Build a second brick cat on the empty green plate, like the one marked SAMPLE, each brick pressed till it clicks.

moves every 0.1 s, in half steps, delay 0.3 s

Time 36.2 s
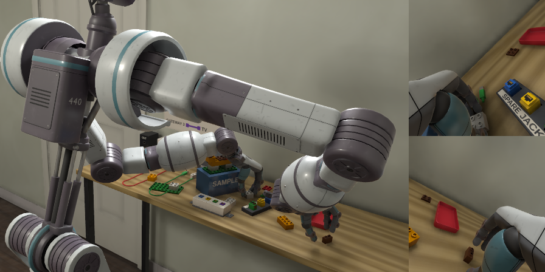C518 R603678570531594515579466550046t521525653i530591655m506591655e580567457 L553685653500600500417500444032t522469653i530417655m506416655e418651627

Lt501487497i500505498m500505498
Lt502483496i500507497m500506498
L500498500i500508498
L500484500t501486497
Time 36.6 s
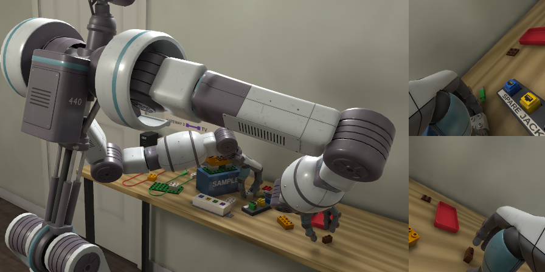C518 R603679570531594515579466550046t521525653i530591655m506591655e580567457 L553685653500600500417500444030t521469653i530420655m506416655e418651627

L497468497
L483452486
L466446475
L451438464e470504508
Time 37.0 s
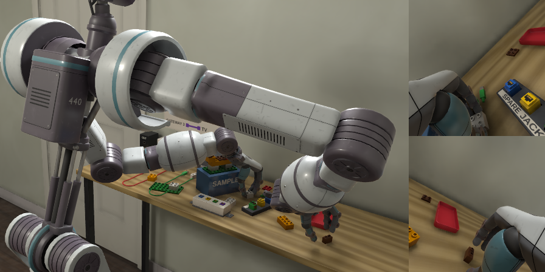C518 R603679570531594515579466550046t521525653i530591655m506591655e580567457 L553684653500600500417500444027t522466653i530420654m505417654e418651627

L442432457e464502514
L438428451e461488538
L438430451e465484539
L437428453e471490525
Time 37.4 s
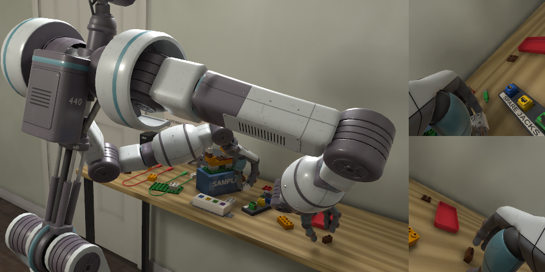C518 R603679570531594515579466550046t521525653i530591655m506591655e580567457 L547673649501600500417501444027t522466653i530420655m505417654e414651628

L435430454499498504500e479498508
L427436458499496504500e476504503
L418442466499492502500e468506501
L408458480497486501500e456508499
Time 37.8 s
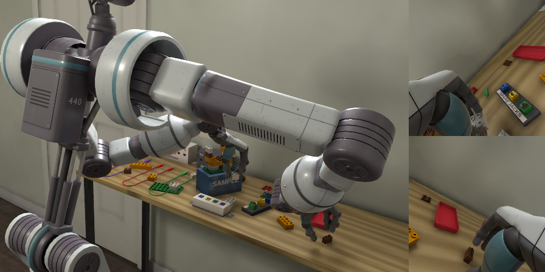C518 R603678570531594515579466550046t521525653i530591655m506591655e580567457 L535658639501600501417502444027t522466653i530420655m505417654e406650634

L400468490497480501500
L396484503499476504500
L396496510499472504500
L397510520499470504500
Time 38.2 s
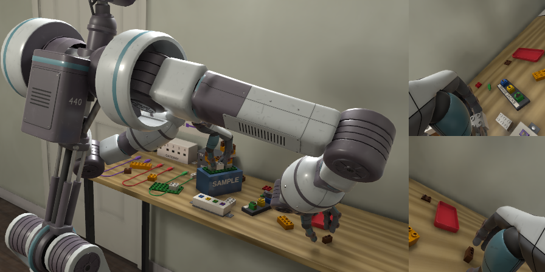C518 R603679570531594515579466550046t521525653i530591655m506591655e580567457 L518646632501600501421501439027t522466653i530420655m505417654e399651634

L401520530499468502500
L410536541501466503500e411504483
L420548548501466503500e418504474
L434558557499466502500e429512459
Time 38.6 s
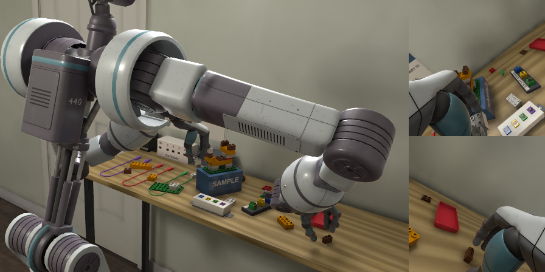C518 R603679570531594515579466550046t521525653i530591655m506591655e580567457 L497644634501600500433500425027t522466653i530420655m505417654e384654631

L444566560499468502500
L449570564501468503500
L453570565502470501500
L456568562502470501500
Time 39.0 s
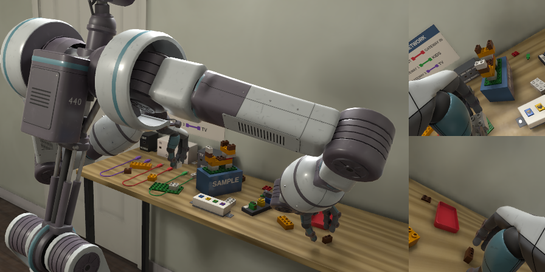C518 R603678570531594515579466550046t521525653i530591655m506591655e580567457 L480653644501600500453500412027t522466653i530420655m505417654e367656625

L459562556502472501500
L465552546502478501500e473498485
L472544537502482501500e478498491
L481532528502486501500
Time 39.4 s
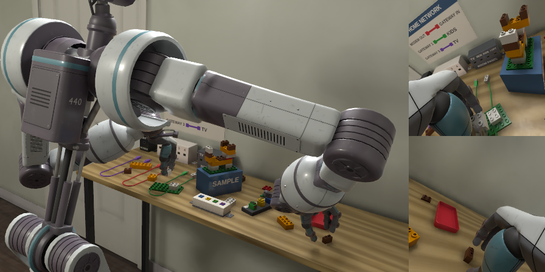C518 R603678570531594515579466550046t521525653i530591655m506591655e580567457 L470667657500600499473499404027t522466653i530420655m505417654e356656618

L486522519500490500500
hold
hold
hold
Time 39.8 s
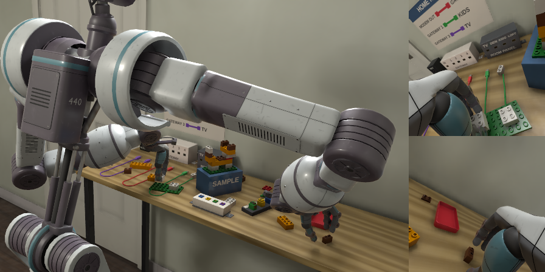C518 R603679570531594515579466550046t521525653i530591655m506591655e580567457 L464677665500600500487500401027t522466653i530420655m505417654e352656615

hold
R505502504498500506500 L502506501502502501500
R510502507495500511500 L503510499503506499500
R519500512490502518500 L501512498501508498500
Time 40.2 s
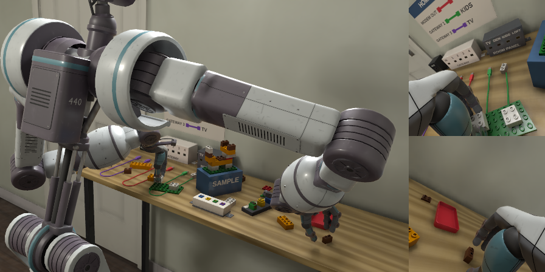C518 R603678570531594515579466550046t521525653i530591655m506591655e580567457 L463678666500600500489500401027t522466653i530420655m505417654e351656615

R524500518488500524500 L501512498501508498500
R527498521487500527500 L501512498501506498500
R526500518487500527500 L501512498501506498500
R522500515488500524500 L501510498
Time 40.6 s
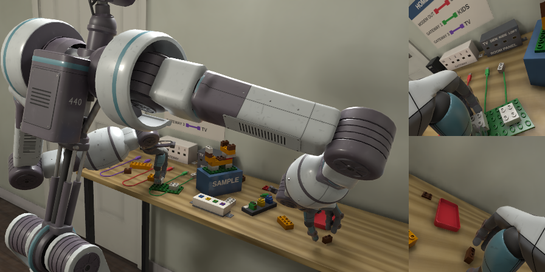C518 R605679572522597510582476551046t521525653i530591655m506591655e580566457 L463680666500600501485501401027t522466653i530420655m505417654e350656615

R519502514492500519500 L500508500
R512510510496500511500 L500506500
R506518506498500506500t500502500i500499500m500498500 L500506500
R502524501t500504500i500497500 Lt499487497i500509497
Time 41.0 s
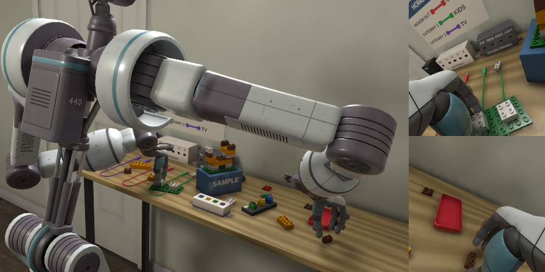C518 R609679575504600502585495553046t521525653i530591655m506591655e582565460 L463682665501600501482501402027t522466653i530420655m505417654e347655614

R501524498t500502500
R500516500500500500500t500504500i500495500m500496500
R500508500t500504500i500494500m500495500
Rt500504500i500494500m500495500
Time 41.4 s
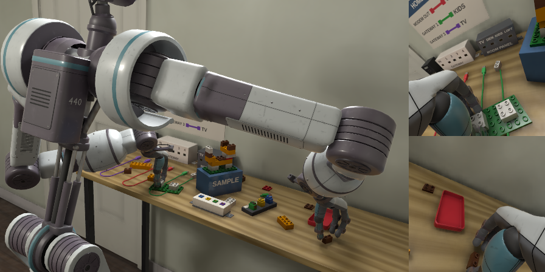C518 R610683576500600500585500553042t522527653i530589655m506589655e583567463 L463683665501600501482501402027t522466653i530420654m505417654e347655614

Rt500504500i500494500m500495500
Rt500504500i500494500m500495500
Rt499500500i500493500m500495500
Rt500499500i500499499m500495500
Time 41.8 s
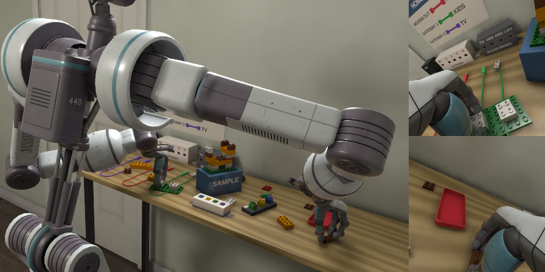C518 R610685576500600500585500553031t522531653i530582655m506584655e583568464 L463683665501600501482501402027t522466653i530420654m505417654e347655614

Rt500504499i499496498m500499499
Rt501511498i499494498m500500499
Rt501516497i500491498m500498499
Rt501512497i500493498m500498499 L500502500t500484496i499510497m501506498
